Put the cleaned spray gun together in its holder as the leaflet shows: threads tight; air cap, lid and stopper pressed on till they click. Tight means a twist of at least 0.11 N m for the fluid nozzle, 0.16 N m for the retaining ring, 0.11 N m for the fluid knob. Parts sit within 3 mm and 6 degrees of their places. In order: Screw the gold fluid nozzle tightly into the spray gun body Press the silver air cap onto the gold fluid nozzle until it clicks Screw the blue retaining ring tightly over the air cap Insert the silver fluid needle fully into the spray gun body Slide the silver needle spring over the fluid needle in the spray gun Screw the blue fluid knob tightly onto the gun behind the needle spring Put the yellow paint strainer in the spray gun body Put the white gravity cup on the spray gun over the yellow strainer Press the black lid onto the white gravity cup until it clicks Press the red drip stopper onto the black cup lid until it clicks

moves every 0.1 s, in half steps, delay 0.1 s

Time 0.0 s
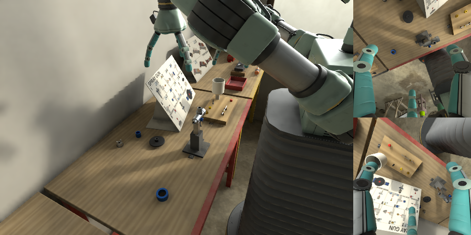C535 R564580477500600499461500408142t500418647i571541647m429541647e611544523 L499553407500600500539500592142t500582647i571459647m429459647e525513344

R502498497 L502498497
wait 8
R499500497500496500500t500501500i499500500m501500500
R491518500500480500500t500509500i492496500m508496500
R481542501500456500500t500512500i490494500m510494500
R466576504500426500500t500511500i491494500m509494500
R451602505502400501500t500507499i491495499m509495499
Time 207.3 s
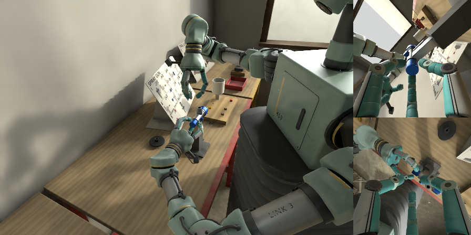C535 R514590419491592462543538582038t500473646i523514646m477513647e543572495 L514620409544501590485599506031t500524646i520488646m479488646e519611293

L502496497426498355500
L504498497427500353500
L503498499427498353500
L503498499427498353500
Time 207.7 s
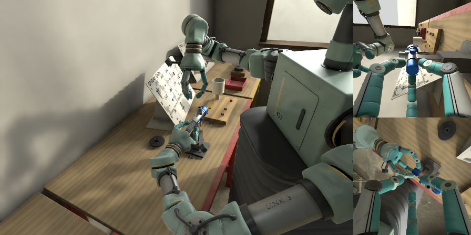C535 R514590418491592462543538582038t500473646i523514646m477513647e543572495 L514620409545501590556578472031t500524646i520488646m479488646e515603292

L501498498426498355500
L502498497426500355500
L502498497429500361500
L501496498446500396500
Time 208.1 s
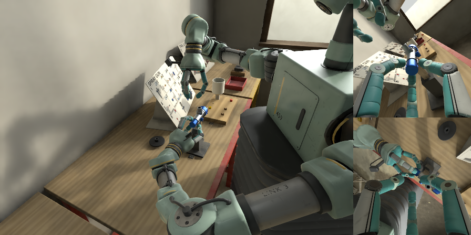C535 R514590418491592462543538582038t500473646i523514646m477513647e543572495 L514620409545501590589505455031t500524646i520488646m479488646e512595294

L501496498
hold
L504498497494500490500
L504498497
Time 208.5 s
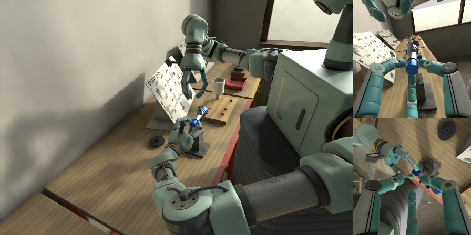C535 R514590419491592462543538582038t500473646i523514646m477513647e543572495 L514620409545501589584466458031t500524646i520488646m479488646e510588296

hold
hold
L503496499t500497500i498502500m503502500
Lt500496500i497503500m504502500
L503496502m504502500
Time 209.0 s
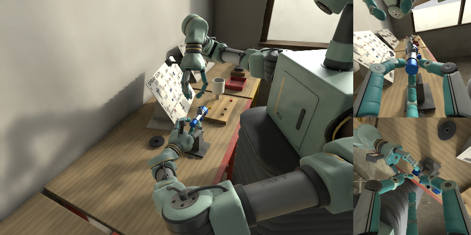C535 R514590418491592462543538582038t500473646i523514646m477513647e543572495 L514620409545501589584464458030t500523646i520488646m480488646e510588296

L503496502502500501500t500499500i499501500m501501500
L504498500505500507500t500495498i493504497m508505497
L504498500512500520500t500490496i487507493m513508493
L505498498529500558500t500495498i492504497m508505496
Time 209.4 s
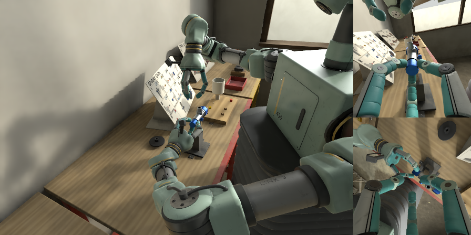C535 R514590418491592462543538582038t500473646i523514646m477513647e543572495 L514620409545501589584465458023t500520646i517491646m483490646e510588296

L504496497549500596500t500495497i492504496m509504495
L504496497565500629500t500493497i491505495m511504495
L503496499574502645500i490506495m512505495
L501498498578502652500t500491496i487508493m515507492
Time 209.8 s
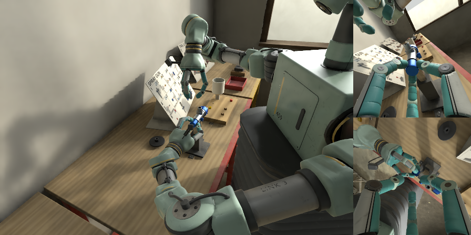C535 R513590419491592462543538582038t500473646i523514646m477513647e543572495 L515620409545501590589507455021t500518645i516491645m484491646e511593295

L501498498579502653500t500489495i485509492m517508491
L501498498579502653500t500488495i484510491m519509490
L502498497578502654500t500488494i484509491m518508490
L502498497578500654500
